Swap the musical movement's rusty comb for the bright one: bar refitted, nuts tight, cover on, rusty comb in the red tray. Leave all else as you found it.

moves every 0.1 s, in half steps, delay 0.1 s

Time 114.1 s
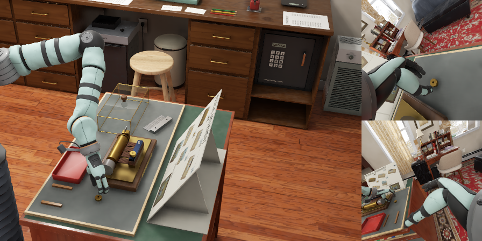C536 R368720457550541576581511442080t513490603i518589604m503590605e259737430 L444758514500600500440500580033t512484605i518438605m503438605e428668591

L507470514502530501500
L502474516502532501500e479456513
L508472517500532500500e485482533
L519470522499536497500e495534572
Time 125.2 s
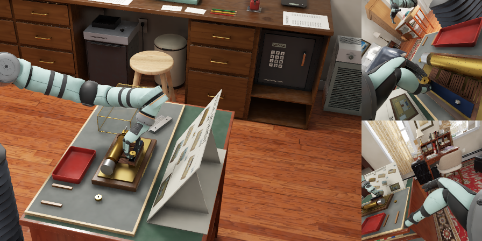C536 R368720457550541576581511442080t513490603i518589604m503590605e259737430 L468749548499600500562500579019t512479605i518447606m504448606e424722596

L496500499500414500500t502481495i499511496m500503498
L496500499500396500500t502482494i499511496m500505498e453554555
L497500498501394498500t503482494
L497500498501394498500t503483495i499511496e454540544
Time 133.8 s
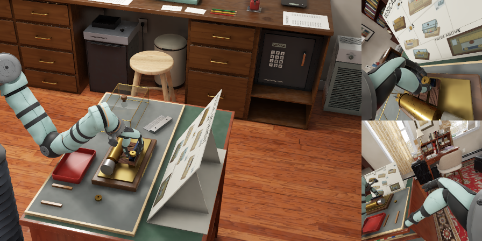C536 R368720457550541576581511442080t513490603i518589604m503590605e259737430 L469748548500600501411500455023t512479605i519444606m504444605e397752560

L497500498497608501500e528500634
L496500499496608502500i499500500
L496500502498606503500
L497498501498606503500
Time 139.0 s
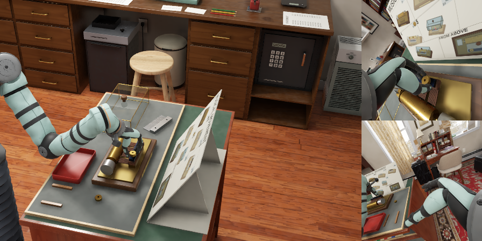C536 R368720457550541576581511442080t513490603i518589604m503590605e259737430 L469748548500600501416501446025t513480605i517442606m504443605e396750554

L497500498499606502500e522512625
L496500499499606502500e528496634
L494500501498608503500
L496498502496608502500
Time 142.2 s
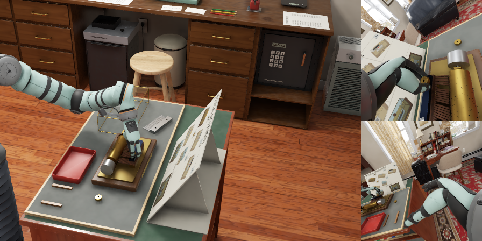C536 R368720457550541576581511442080t513490603i518589604m503590605e259737430 L469749548499600501444499583015t512476604i518449606m503448605e410738608

L497500498501394498500
L497500498501394498500e495518468
L497502498500394500500
L494500498502392501500e495532410
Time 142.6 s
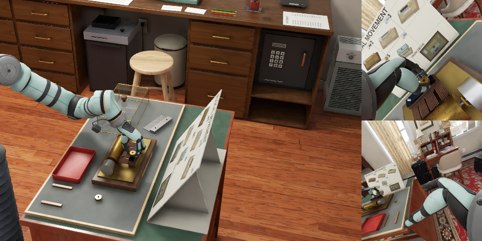C536 R368720457550541576581511442080t513490603i518589604m503590605e259737430 L469749548500600499401500516015t512476604i519449606m503448605e409742603

L497500498503392499500
L499500497503392499500e466530340
L497498498503394499500
L494500498503394502500t504481494
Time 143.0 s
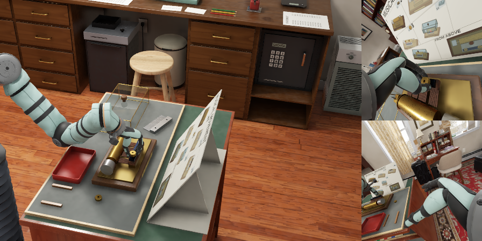C536 R368720457550541576581511442080t513490603i518589604m503590605e259737430 L470748548500600498421499438015t512477605i518450605m503449605e404750571

L494500498503394502500
L494500498506402502500
L493500496506442502500e512452450
L494500494504482501500
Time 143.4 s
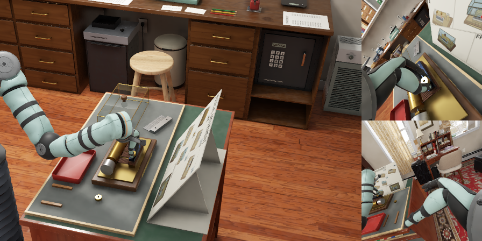C536 R368720457550541576581511442080t513490603i518589604m503590605e259737430 L469748548500600499484499401015t513477605i519449606m503449605e399739541

hold
hold
Lt501487497i499510497m500503499
L495500497500512500500t500496499i499503499m500501500
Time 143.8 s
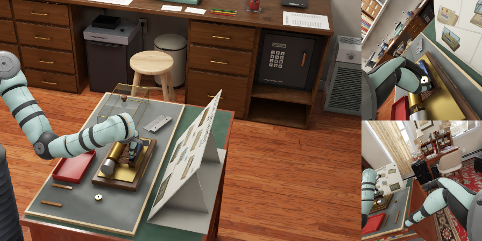C536 R368720457550541576581511442080t513490603i518589604m503590605e259737430 L469748548500600500487500401015t514476604i519449606m503449605e399737537

L495498497500550500500t500501500i500499500m500499500e500536543
L497496498499588502500t500502500m500499500
L497496498500604500500t499503500i500500499m500498500
L497498498500608500500t500503500i500499500m500498500e511556616
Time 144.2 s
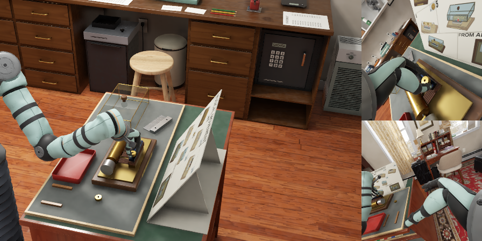C536 R368720457550541576581511442080t513490603i518589604m503590605e259737430 L469748548500600500454500411018t514477605i519446606m503447605e397744544

L498500496499608502500t500505500i500494500m500494500
L495502497499608502500t499502500i499493499e519528626
L495500497499608502500i499495499
L496498499499608502500i499499499e527498632
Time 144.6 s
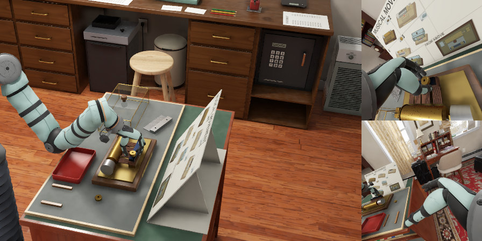C536 R368720457550541576581511442080t513490603i518589604m503590605e259737430 L469748547500600501401500483028t513482605i518441606m503442605e398753566

L497500501499608502500
L496500502498608503500i500501500
L497498501496608502500
L497496501496608502500e529468546
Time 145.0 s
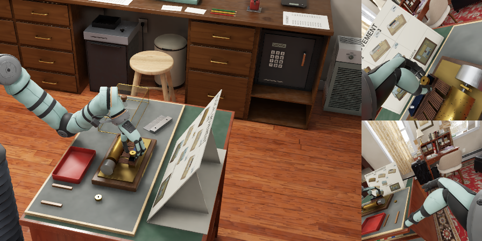C536 R368720457550541576581511442080t513490603i518589604m503590605e259737430 L468748548500600502421498561028t513481605i518440605m503441605e403751587

L497496501496608502500
L498496499496608502500e544452513
L500498500499606502500
L498500499499606502500
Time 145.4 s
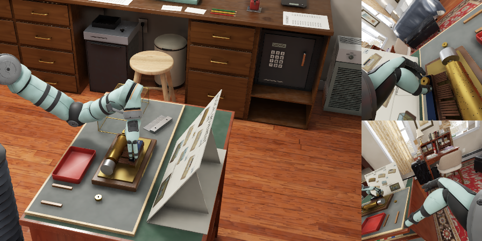C536 R368720457550541576581511442080t513490603i518589604m503590605e259737430 L468748548500600501492499600028t513481605i518441605m503441605e411743593

L498500499499606502500e558412515
L499500502497598501500e555402515
L499498504497560501500
hold
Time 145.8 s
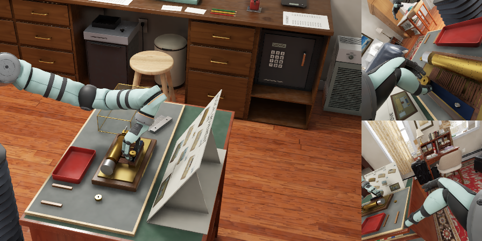C536 R368720457550541576581511442080t513490603i518589604m503590605e259737430 L469749548500600500562500579028t513481605i518441605m503441605e423725595

L496498499500502500500
L496500499
L496500499t500497500i500502500m501503500
L496500499t500494500i500504500m501505500
L496500499501498498500i500504500m500505500
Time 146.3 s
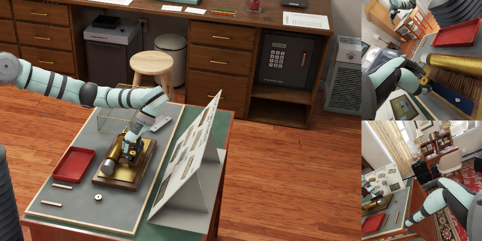C536 R368720457550541576581511442080t513490603i518589604m503590605e259737430 L469748548499600500565501576028t513481605i518441605m503441605e424723595

Lt500495500i500504500m500505500
L496500499500498500500t500501500i500504500m500505500
L496500499500496500500i500504500m500505500
L496500499500490500500t500497499i500501500m500501499
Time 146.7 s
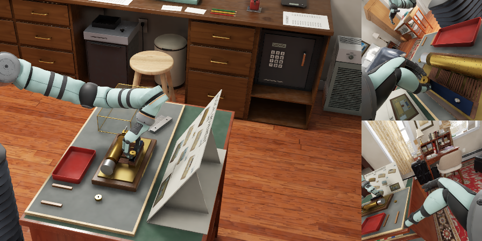C536 R368720457550541576581511442080t513490603i518589604m503590605e259737430 L469749548500600500564500577019t513477605i518445605m503447606e424723595

L496500499500454500500t501489498i500503499m500502499
L497500498500414500500t502483496i500506498m500503498
L496500499500396500500t503480494i499508497m500505498
L496500499501392498500i499508497e451554544
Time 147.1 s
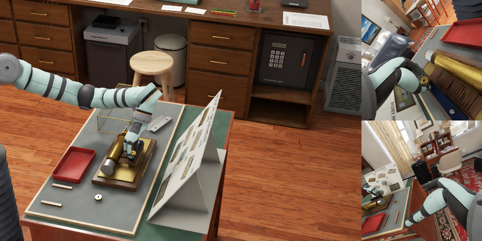C536 R368720457550541576581511442080t513490603i518589604m503590605e259737430 L469749548499600500533500594017t512477605i518447605m503447605e419729600

L497500498501392498500i499509497m501507497
L498500496500392500500m501508497e458538527
L498500496500394500500
L497500498500394500500e478522504
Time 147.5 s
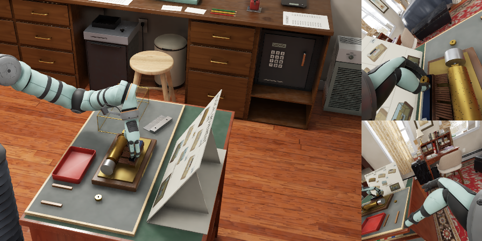C536 R368720457550541576581511442080t513490603i518589604m503590605e259737430 L468749548499600501453499588015t512475604i518447605m504447606e410738607

L497500498501394498500
L498500496501394498500e498520467
L497500498501394498500
L497500498500392500500e495532410
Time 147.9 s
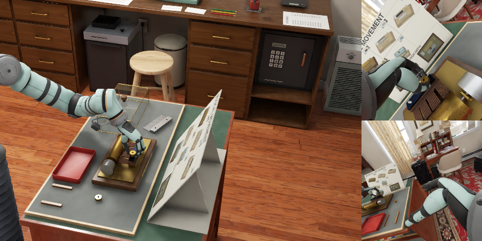C536 R368720457550541576581511442080t513490603i518589604m503590605e259737430 L469749548499600500404499527015t513475604i518447605m504447605e409742603

L497498498502392501500
L499498497503392499500e464528338
L498498499503392499500
L496500499504392501500
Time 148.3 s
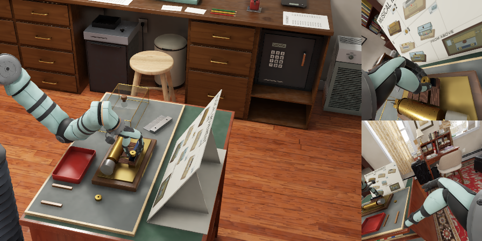C536 R368720457550541576581511442080t513490603i518589604m503590605e259737430 L469748548500600498415499447015t514477605i518449605m504449605e404750571

L496500499504394501500
L494500498504402501500e505430402
L495500497504440501500
L495500497
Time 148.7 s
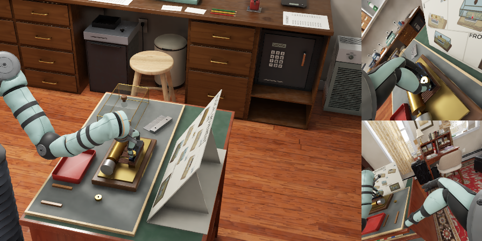C536 R368720457550541576581511442080t513490603i518589604m503590605e259737430 L469748548500600499479499402015t513476605i518448605m504448605e399739540

L494500498503498499500t500485496i500507498m500505498
Lt500487496i500505498
Lt500490498i499504499m500504499
L497500498500504500500t500496499i499502499m500501499
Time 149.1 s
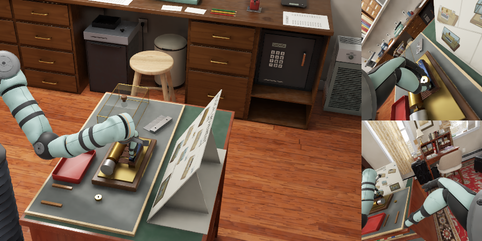C536 R368720457550541576581511442080t513490603i518589604m503590605e259737430 L469748548500600500488500401015t513476605i518447605m503448605e399737537

L497498498500512500500t500501500i499500500m500499500
L497498498499548502500t500501500i500499500e501536542
L497496498499586502500t500502500i500499500m500499500
L497496498500604500500t500502500i500498500m500498500
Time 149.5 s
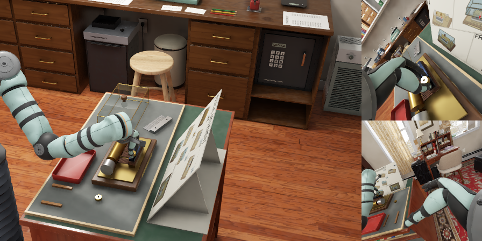C536 R368720457550541576581511442080t513490603i518589604m503590605e259737430 L469748548500600500471500404019t514477605i518445605m503446606e397740540

L496500499500608500500t500504500i500496500m500494500
L496500499500608500500t499503500i500496500e516542624
L497500498500608500500
L497500498499608502500i500499500e522514625
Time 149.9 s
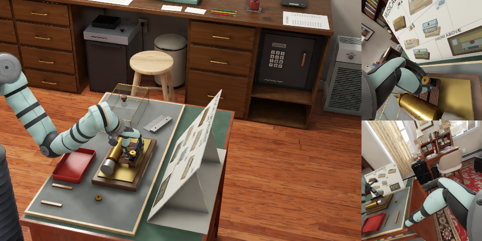C536 R368720457550541576581511442080t513490603i518589604m503590605e259737430 L469748548500600501411501454026t513480605i518442605m503442606e397752560

L496500499499608502500e526498630
L496500499498608503500
L496498499498608503500
L497498501496606502500
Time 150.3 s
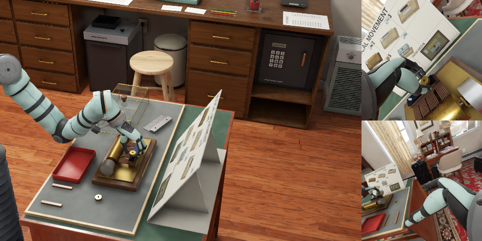C536 R368720457550541576581511442080t513490603i518589604m503590605e259737430 L469748547500600502406499535028t513481605i518441605m503440606e401753583

L497498501496606502500e530468549
L497496501496606502500
L497496501498608503500e545452516
L499498502498608503500
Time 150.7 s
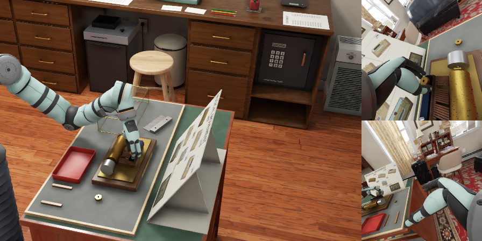C536 R368720457550541576581511442080t513490603i518589604m503590605e259737430 L468748548500600502461499592028t513481605i518441605m503440606e408746593

L498500499497608501500
L499500497497606501500e558410515
L500500500499598502500e556400514
L499498504499558502500
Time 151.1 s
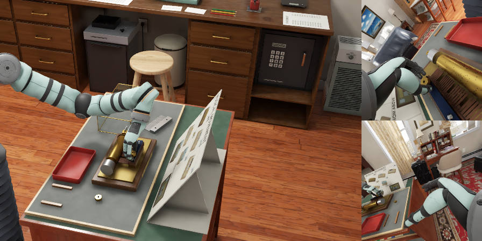C536 R368720457550541576581511442080t513490603i518589604m503590605e259737430 L468749547500600501533499594028t513481605i518441605m503440606e420731594

L498496503500518500500
hold
hold
Lt500496499i500502500m500504499
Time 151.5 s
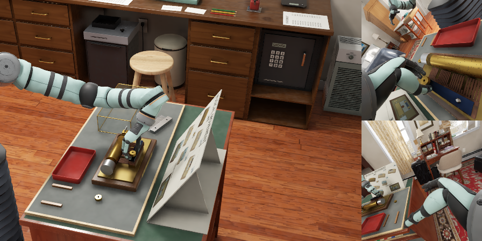C536 R368720457550541576581511442080t513490603i518589604m503590605e259737430 L469748548499600500565500576028t513481605i518441605m503440606e424723595

L496502499500498500500t500493499i500505500m500506499e501492510
L496500499500496500500t500494500e502490516
L497498501t500499500i500505500m500505500e502492511
L497500498500498500500t500502500i500505500m500504500e501496506
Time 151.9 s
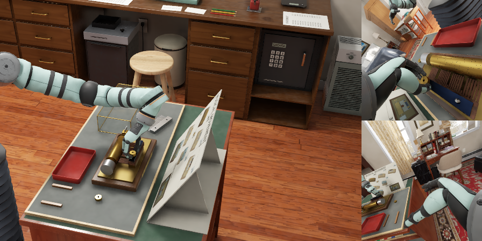C536 R368720457550541576581511442080t513490603i518589604m503590605e259737430 L469748548499600501563500577020t513477604i518445605m503445605e424722596

L497500498500490500500i500505500m500499500
L496500499500454500500t500493498i500502499m500500499
L496500499501414498500t501486497i499506498m500502499
L497500501501396498500t502483496i499507497m500504499e452554557
